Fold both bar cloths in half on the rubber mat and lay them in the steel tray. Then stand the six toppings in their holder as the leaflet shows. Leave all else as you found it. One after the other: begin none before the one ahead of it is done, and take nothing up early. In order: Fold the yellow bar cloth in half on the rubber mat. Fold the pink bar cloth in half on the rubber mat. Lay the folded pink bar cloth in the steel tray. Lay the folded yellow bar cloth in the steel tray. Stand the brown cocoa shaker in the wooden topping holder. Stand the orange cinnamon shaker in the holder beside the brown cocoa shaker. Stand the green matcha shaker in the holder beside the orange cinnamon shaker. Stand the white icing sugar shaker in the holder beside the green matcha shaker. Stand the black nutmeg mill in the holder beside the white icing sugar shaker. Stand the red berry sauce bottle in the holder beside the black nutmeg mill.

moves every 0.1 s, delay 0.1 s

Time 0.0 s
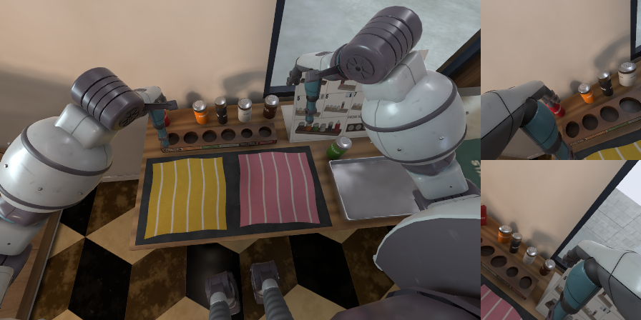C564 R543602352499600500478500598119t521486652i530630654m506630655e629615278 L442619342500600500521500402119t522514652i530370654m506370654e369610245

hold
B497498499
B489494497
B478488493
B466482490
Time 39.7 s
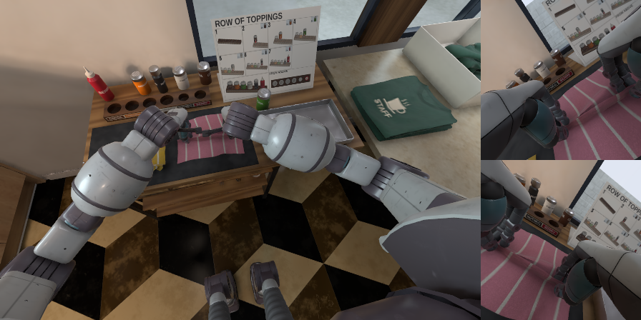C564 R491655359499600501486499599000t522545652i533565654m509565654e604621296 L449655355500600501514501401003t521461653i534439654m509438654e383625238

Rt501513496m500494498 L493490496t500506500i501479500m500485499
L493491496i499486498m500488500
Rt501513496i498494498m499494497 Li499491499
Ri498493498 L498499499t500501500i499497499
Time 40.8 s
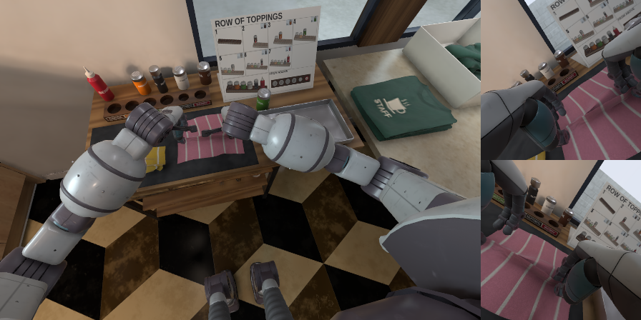C564 R490655359499600501486499599000t522545652i533565654m509564654e604621296 L446651353500600501514501401032t521468653i534416654m509416655e380623238

R500500500t500478502i500523501m500524501 L500500501
R500496500t500478502i500523501m500518501
R500493500t500484500i499519499
R500489501t500494500i500508500
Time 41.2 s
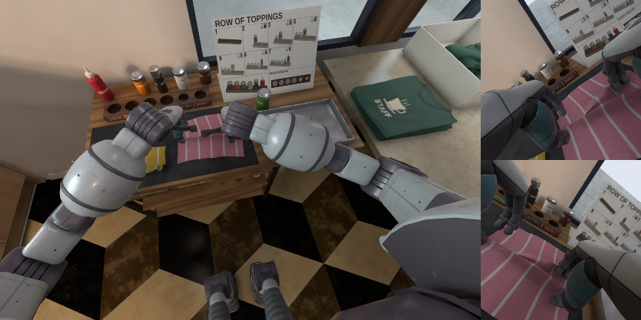C564 R491655359500600501486499599040t522527654i533587655m509588655e604621296 L446651353500600501514501401032t521468653i534416654m509416655e380623238

R500488503t500501500i500500501
R501489506t500504500i501496501
R501492508
R500494510
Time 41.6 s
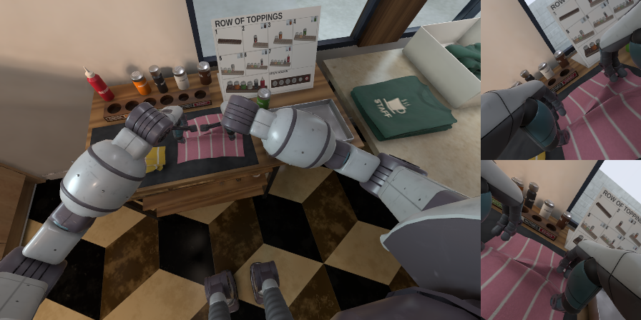C564 R491650361500600501486499599048t522523653i534593655m509591655e603621298 L446651353500600501514501401032t521468653i534416654m509416655e380623238

R500495510
R500497507
Re502497503
R500500500
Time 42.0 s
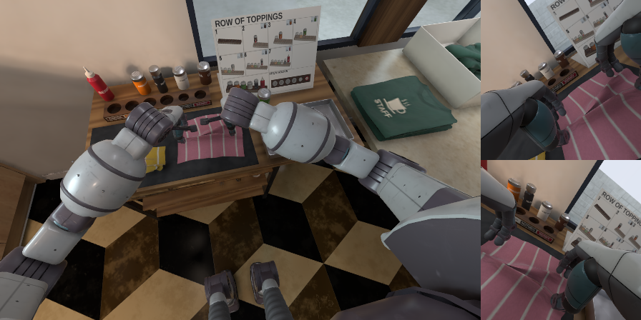C564 R491648364500600501486499599047t522524653i534592655m509591655e602619300 L446651353500600501514501401032t521468653i534416654m509416655e380623238

hold
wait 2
R500506498t500497500i500503500m500504500 L500504500
R500511497t500496500i500504500m500505500 L500508500
R501514497 L500512500
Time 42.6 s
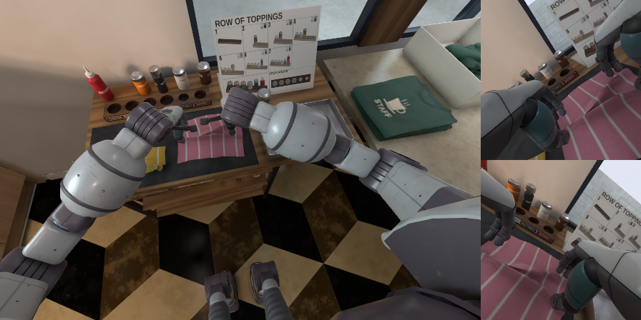C564 R491649364500600501486499599048t522524653i534593655m509592655e603619300 L446651353500600501514501401032t521468653i534416654m509416655e380623238

R501512499 L500512500
R500513500 L500513500
R500512500 L500512500
R500510500 L500508500
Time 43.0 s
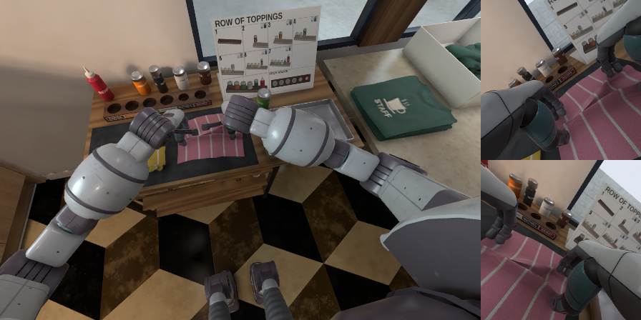C564 R491654363500600501486499599055t522520653i534595655m509595655e603620298 L446656353500600501514501401032t521468653i534416654m509416655e381624236

hold
R500503500
hold
Ri500500499
Rt500505500i500496500m500496500 Lt500497501i500502501m500504500
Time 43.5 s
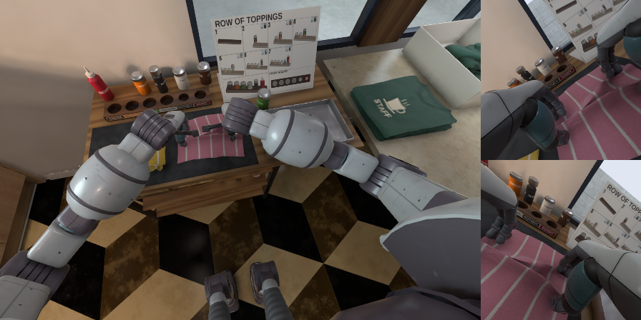C564 R491655363500600501486499599055t521520653i534596655m509596655e603621298 L446657353500600501514501401031t521468653i534416654m509416655e381625236

Rt500508500i500492500m500492500 Lt500493501i500505501m500507500
Rt500511500i500489500m500490500 Lt500490500i500509500m500510500
Rt500503500i500488500m500489500 L499505501t501493500m500506500
Rt500499500i500488500m500489500 Lt501494499m500501500
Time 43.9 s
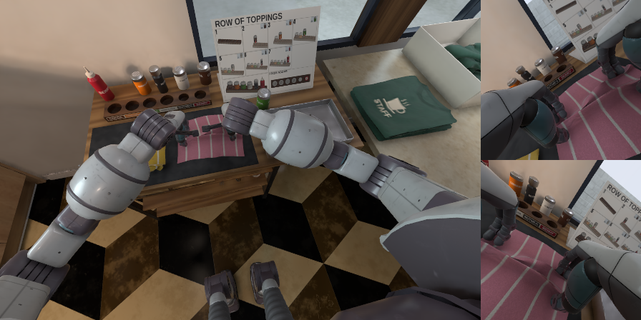C564 R491655363500600501486499599043t521524654i534587655m509587655e603621298 L446657353500600500514500401021t520465654i534423655m509424655e381625237

Ri500488500m500489500 Lt501489497i500503499m500503498
Ri499498499m500494499 Lt502482495i499506498m500506497
R500504500m500495500 Lt502478494i499507498m499508497
Rt500510499i499492498m500497499
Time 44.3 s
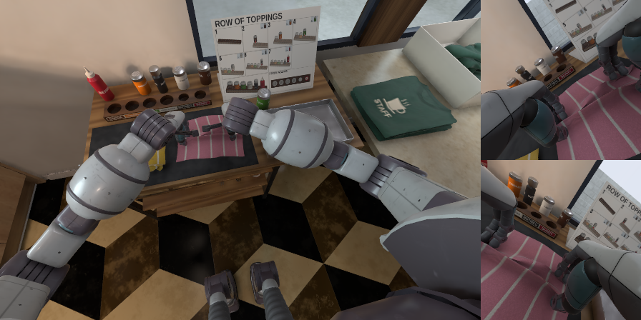C564 R491655363500600501486499599036t521522654i534581655m509576654e603621298 L446657353500600500514500401007t521457652i533429653m509429652e381625236

Rt501515498i499489498m500495498
Rt502520496i499488497m500494496 Lt501490497i500503499
Rt502519496i499492498m500494497
Rt501513497i499495499m499495499 Lt501492497
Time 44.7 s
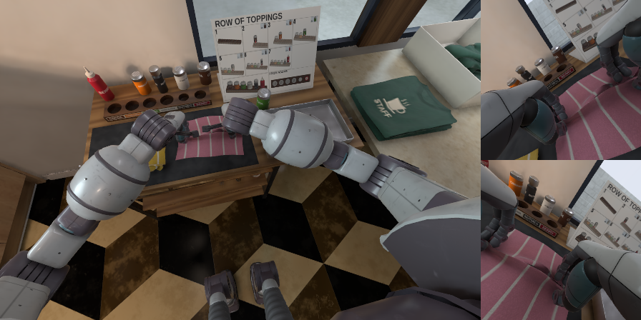C564 R491656363500600501486499599013t522536651i533569652m509570652e603621298 L446657353500600501514501401001t522452651i533430653m508431652e381625236

Ri500496500 Lt501493498i499502500m500502500
Rt500504500i500496500m500497500 Lt501495499m500501500
Rt500504500i500495500m500496500 Lt501496499i500501500
Rt500504500i499495499m500496500 Lt501497499
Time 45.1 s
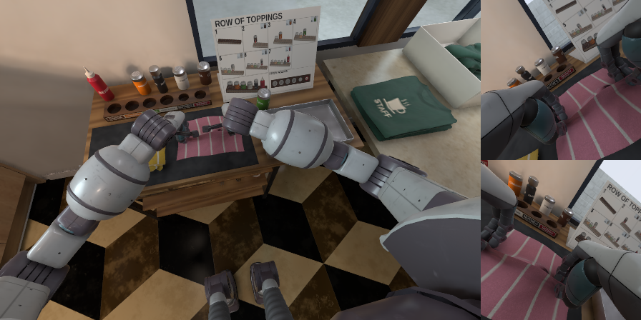C564 R491656363500600501486499599000t523545650i533566653m508565651e603621297 L446657353500600501514501401001t521452652i533431653m508431653e381625236

Rt500505499i499493498m500495499 Lt500499500i500499500m501499501
Rt500503500i499494499m500497500 Lt500500501
Rt500501501i500495500 Lt500501501i500498501m500499501
Rt499499501i500497500m500499501
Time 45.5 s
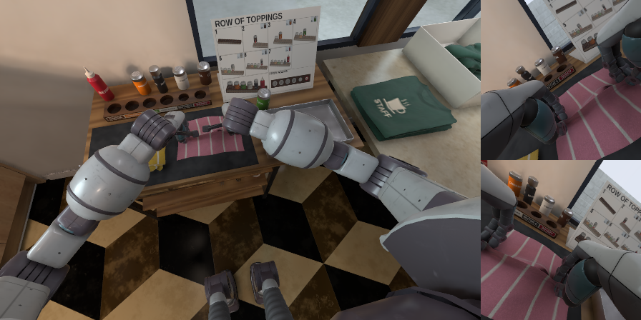C564 R491656363500600501486499599000t523546651i533564653m509562652e603621297 L446657353500600501514501401002t522452652i533430653m509430653e381625236

Rt499499501i500497500
Rt499499501m500499501 Lt500502500
R499504499t499498501
Lt500502501
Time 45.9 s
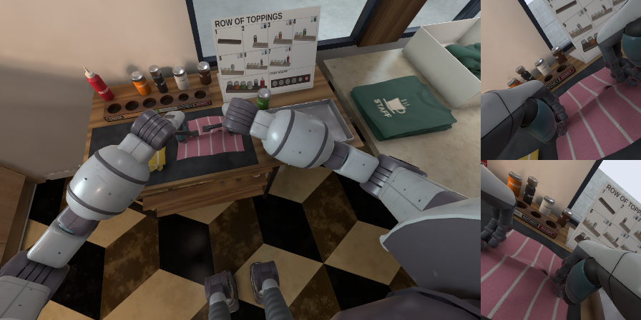C564 R491655364500600502486498599000t522543653i533562654m509561653e603621297 L446657353500600501514501401003t522453652i533430654m509430654e381625236

Lt500502501m500499501
hold
Rm500500501
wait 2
Rt500502499i500497499m500498499 Lt500499500i500501500m500501499
Rt500508498i499494498m500496498 Lt501494498i500503499m500503498
Rt501513496i498492497m499493497 Lt501488496i499506498m500506497
Rt501514496i498492497m499493497 Lt501487496i499506498
L499504501
Rt501514496
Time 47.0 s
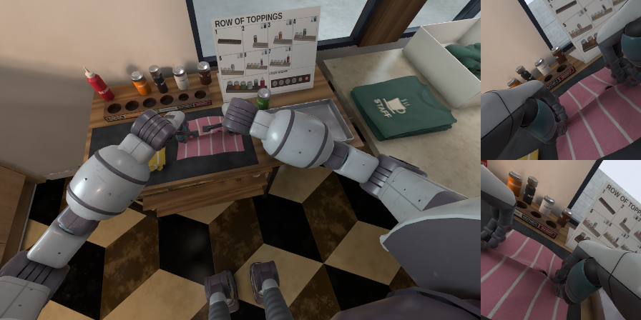C564 R491655364500600502486498599000t522544652i534560654m508559654e603621297 L446657353500600501514501401000t522451652i533431654m509432653e381625236

L499505501t501487496i499506498m500505498
hold
Rt501514495
Li499507498
Lm499506498
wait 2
R499497499 L499497501t501486495
R499489499 L499490500
R499483500e501494507 L499483501
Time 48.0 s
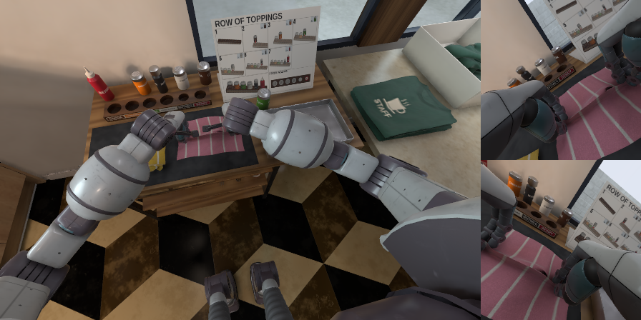C564 R491655363500600501486499599000t522544652i534560654m508559654e603621297 L446657353500600501514501401000t522451652i533431654m509432654e381625236

R500482500 L500482500
R501488500 L501488500
hold
hold
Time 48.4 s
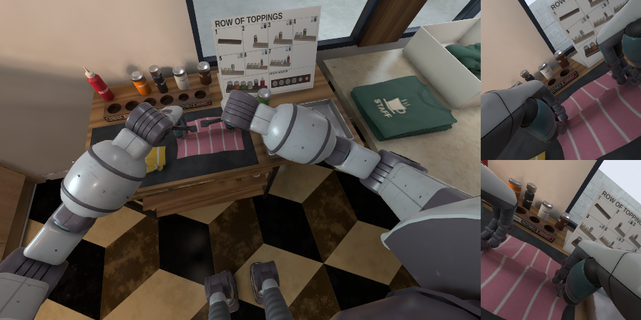C564 R491649363500600501486499599000t522544652i534560654m508559654e603619300 L446651353500600501514501401000t522451652i533432654m509432654e381624238

hold
hold
R499490504500499500500 L499490504
R498479509 L498478509500499500500e498494516
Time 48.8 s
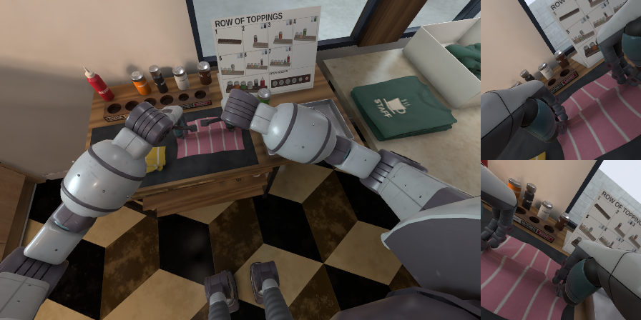C564 R491649363500600501486499599000t522544652i534560654m508559654e603619300 L446651353500600501514501401000t522451652i533432654m509432654e381623238

R497468514500499500500 L497467515500498500500e499491525
R497465516499498500500 L497464518499498500500
R497460518499498500500e492484523 L497460519499498500500
R497461518499498500500e491483523 L497461520499498500500
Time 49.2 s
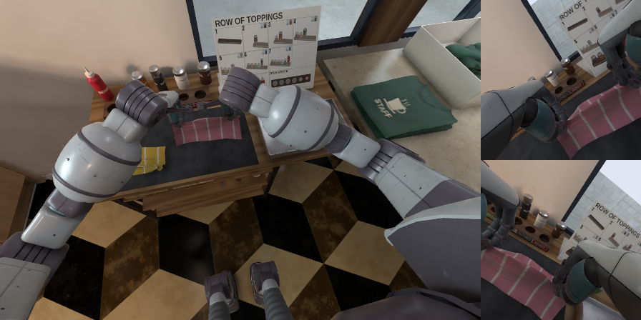C564 R490635368500600501483499599000t522544652i534560654m508559654e601616305 L445637359500600501517501401000t522451652i533432654m509432654e381620246

R496465521e489484522 L496465522
R495471526499499500500 L495471527499499500500
R494481531 L494481532500499500500
R494493532 L493493533
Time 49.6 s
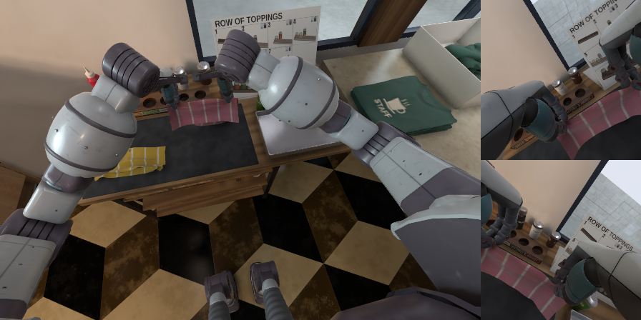C564 R488622378500600500482500598000t522544652i534560654m508559654e596609315 L443624369500600500519500402000t522451652i533432654m509432654e383616259

R497508518501500500500 L497508518501500500500
R500519500503500501500 L500519500502500500500
R503525484 L503526484503500501500
R504525476504500501500 L504525477504500501500
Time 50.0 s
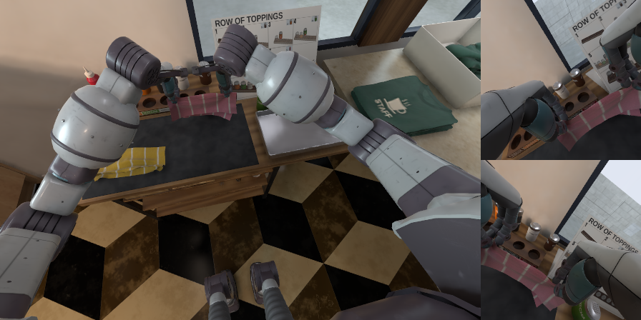C564 R487626383500600501481499598000t522544652i534560654m508559654e594609316 L443628374500600500519500402000t522451652i533432654m509432654e385615262

R505524473505500501500e518511479 L505524473505500501500e492511466
R506525470505500500500 L505524470505500501500e491511463
R506523467505500501500 L506523467505500501500e492510461
R506522465505500501500 L507522466506500501500e493510460
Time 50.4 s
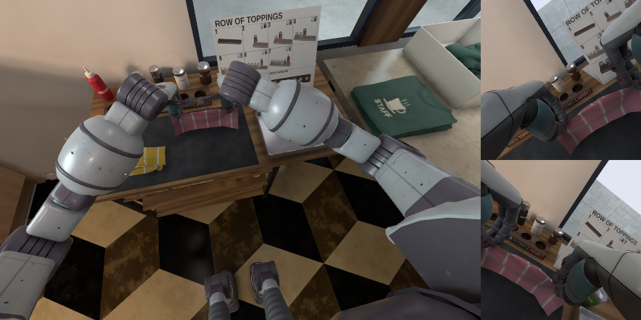C564 R489635372499600507482493598000t522544652i534560654m508559654e600614308 L444637364498600507519508402000t522451652i533432654m509432654e382620249

R507521465506499501500 L506521466506500501500
R507520466507499501500 L506521466506500501500
R507520467507500501500 L506521466506500501500
R506520467507500501500e516509473 L507521467507500501500
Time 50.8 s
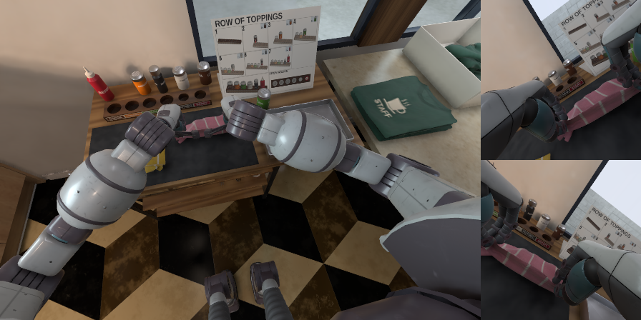C564 R492644359497599516481483597000t522544652i534560654m508559654e608619297 L447645350497599516519516403000t522451652i533432654m509432654e380624233

R506519468507500501500e515507474 L506519469507500502500
R505517471507500501500e514506474 L505518471507500502500
R504514474507500501500e511506476 L505514475507500501500
R504513479506500501500e510505480 L504513479506500501500
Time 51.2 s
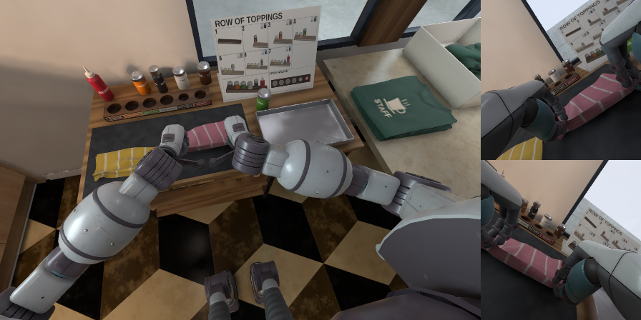C564 R494651347495596526482473595000t522544652i534560654m508559654e614622286 L449653338495596526518526405000t522451652i533432654m509432654e379626217

R503508487 L503508487
hold
L500501501500500500500
hold
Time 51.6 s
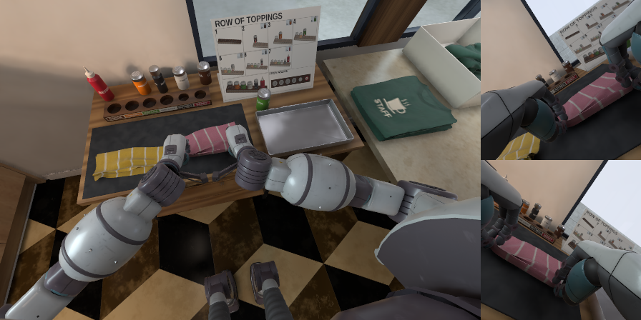C564 R495653343494595530482469593000t522544652i534560654m508559654e617623280 L450655334494595530518531407000t522450652i533432654m509432654e379626209

hold
Li499507498
Rt500511497i498496499m500498498 Lt501491497i499504498m500503498
Rt500500499i501512502m501511500 L499500501t500503500i500495500m500494500
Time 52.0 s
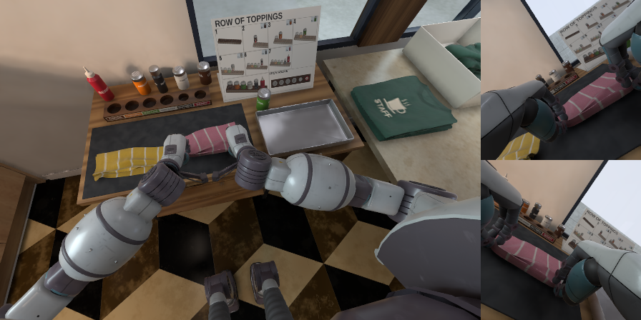C564 R495653343494595530482469594000t522544652i534560654m508559654e617623280 L450655334494595530518531407000t522450652i533432654m509432654e379626209

R500499501t499489501i502521501m501522501 L499499501t500516501i500486500m500484501
R500497500t499485501i501523501m500525502 L500498500t499520501i501485500m500483501
R500496500i499516499m500517501 L500497500t500517501i501488501
R500497500i499509499 L500497500t500507500
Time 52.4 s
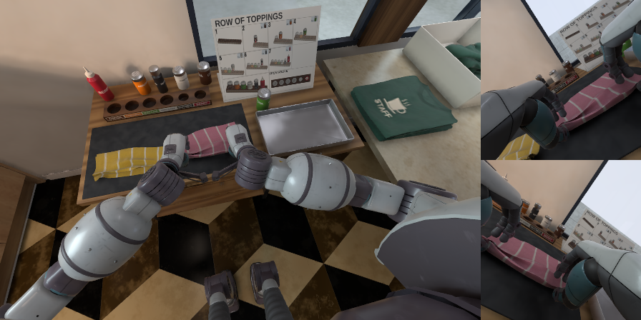C564 R495652342494595530482469594028t521533653i535580656m509582655e617623280 L450654334494595530518531407029t521466653i534418654m509416654e379626209

R500497500 L500496500
R500497500 L500496500
R500496500 L500495500
R500495500 L500496500
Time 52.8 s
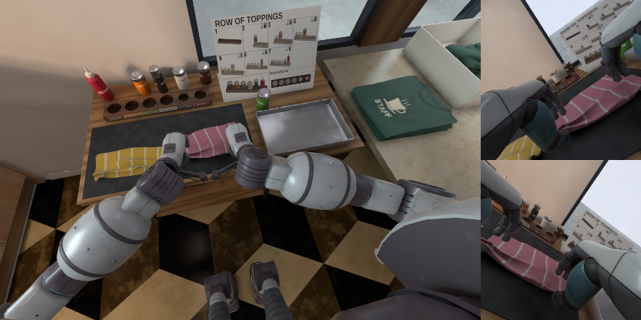C564 R495651343494595530482469594036t521530653i534586655m509586655e617623281 L450653334494595530518531407036t522470653i534414655m509414654e379626209

R500495502498500500500 L500495502497500500500
R500495504495500499500 L501495503494500499500e498498516
R501493507492500498500 L501493506490500498500
R502492509490500498500 L502492507487500497500
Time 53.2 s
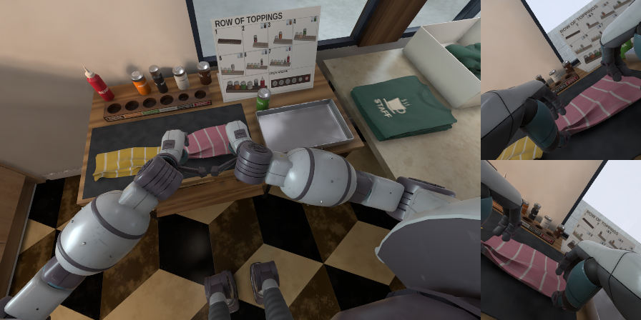C564 R495649343495596526482474595036t521530653i534586655m509586655e616623282 L450651335495597525518526405036t522470653i534414655m509414654e378626213

R502491510489500498500 L502491507485500497500
R502491510489500498500e493492519 L502491506485500497500
R502492507491500498500e494493517 L501492505488500498500
R501494505493500499500 L500494504491500498500
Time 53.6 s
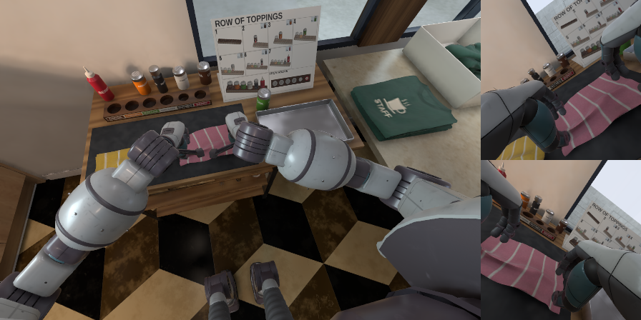C564 R496646346498599512481488597036t521530653i534586655m509586655e613621289 L451648337499600506519506402036t522470653i534414655m509414654e380626224

L500498501495500499500
R500498501 L500498501
hold
hold
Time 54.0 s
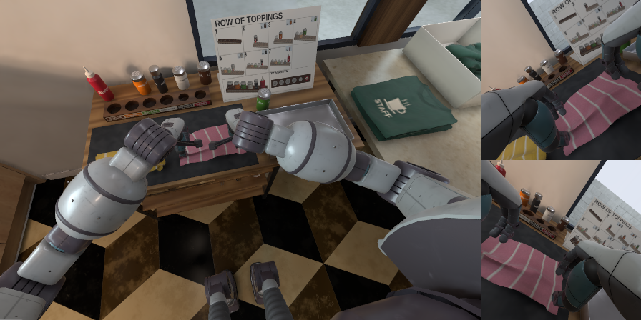C564 R496645347498600507481493598036t521530653i534586655m509586655e613619292 L451646337500600500519500402036t522470653i534414655m509414654e381625230

R500503499497499499500 L501503497498499500500
R500506498494498499500 L501506495497498499500
R501509497491497498500 L502509492495496499500
R501511497490496498500 L501511491494496499500
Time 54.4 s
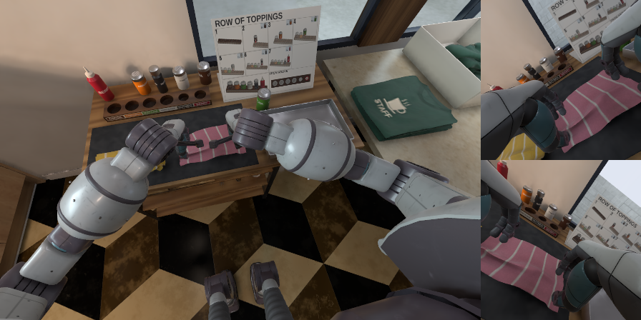C564 R496646346499600502479498598036t521530653i534586655m509586655e612619292 L451648335501600497521497402036t522470653i534414655m509414654e381626230

R501513497491496498500 L501513491494496499500
R501514498493497498500 L500515494496497499500
R500514499 L501514496
R500513498 L501512498499500500500e499500496
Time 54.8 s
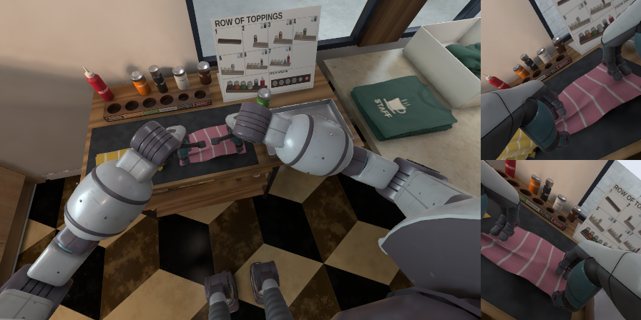C564 R497651345503599490475510596036t521530653i534586655m509586655e612619293 L452653332503599490526490404036t522470653i534414655m509414654e384628228

R501508494500501500500 L501507498500501500500
R503503490500502500500 L501503496500502500500
R504501486500503500500 L501501494500503500500
R504500485500504500500e505501494 L501501493500503500500
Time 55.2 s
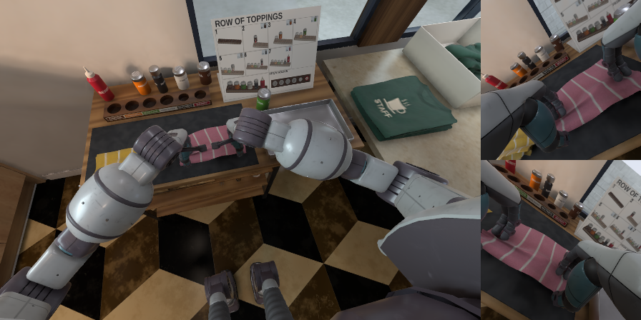C564 R497654342503599490476511597036t521530653i534586655m509587655e612620291 L452656331503599490524490403036t522470653i534413655m509414654e383628227

R504500486500503500500 L502501493500503500500
R503500487500503500500 L502501493499503500500i499501499
R503500487500503500500 L502501494499504500500
R503499487500503500500 L501500494
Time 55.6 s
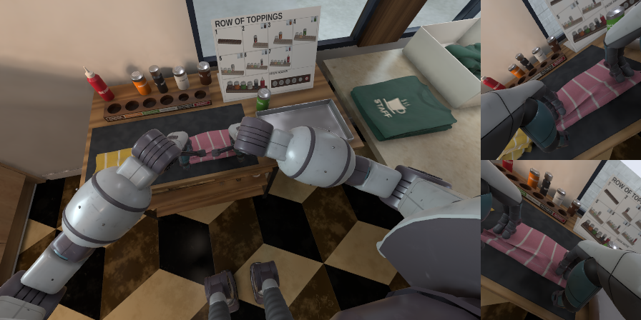C564 R499654336502599490481510598036t521530653i534586655m509587655e614620289 L453656328502599490520490403036t522470653i534414654m509414654e381627225

R503493492 L501493496500502500500
R501485497 L500486498
R500481501 L500481501
R499483500 L500483501
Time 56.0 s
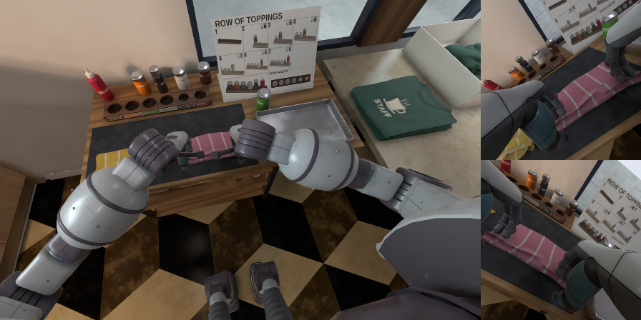C564 R500651334502600490483510598036t521530653i534586655m509587655e614621287 L453652327502599490517490402036t522470653i533414654m509414654e380626225

R500489500 L500489501
hold
hold
hold
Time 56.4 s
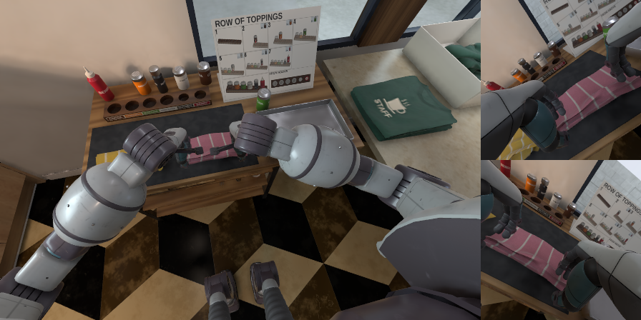C564 R500647334502599490483510598036t521530653i534586655m509587655e613620289 L453649327502599490517490402036t522470653i533414654m509414654e380626227

hold
Rm500499500 Lt500501500i500498500m500499500
R499502503503500501500t500497500i500503500m500503500 L501502501504500500500t500503500i500497500m500497500
R499504507507500501500 L501504503507499501500
R499506509510499502500 L501506504510499502500
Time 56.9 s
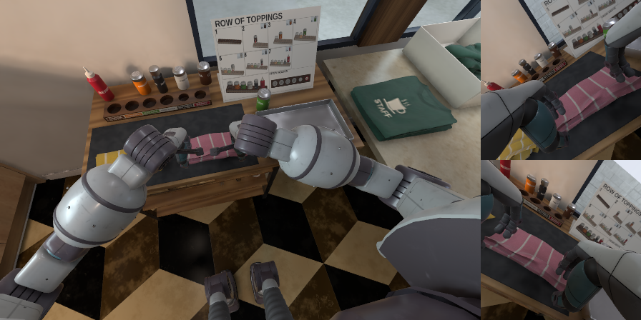C564 R499647335501600493483508598039t521529653i534588655m509588655e613620289 L453649328502600493517493402040t521472653i533412654m509412654e380626226

R500506509511499502500e510497495 L501506505511499502500e498501487
R500510507508499501500 L501511503508499502500
R500514504505499501500 L501514502505499501500
R500517502 L501517501
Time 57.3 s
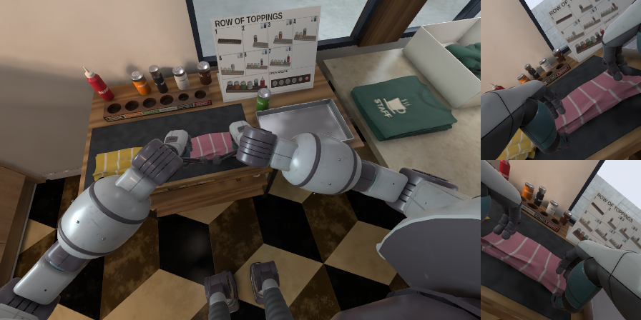C564 R499650338500600505481495598042t521527653i534589655m509589655e616620287 L454652330499600505519505402042t521473653i533411654m509411654e380626221

R500516500 L500516500
R500510500 L499510500
hold
hold
